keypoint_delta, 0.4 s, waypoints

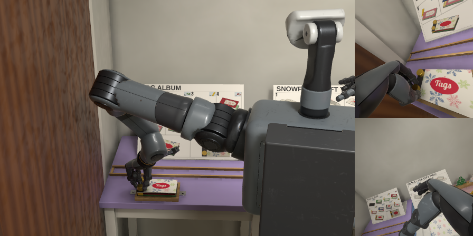R 497 574 1427, -80 50 33, 39 1 92, 96, tips 17 -13 122, 29 106 123, 6 107 125, -18 107 121. L -135 938 1482, 0 100 0, 64 0 -77, 15, tips 19 -31 123, 25 -64 125, 6 -63 124, -14 -43 56. Base. Camera 1787, 0 42 91, 100 1 0

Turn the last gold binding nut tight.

R500500499 L499499499505500497496500506t500504500i500496500m500497500r500500500 B500500500
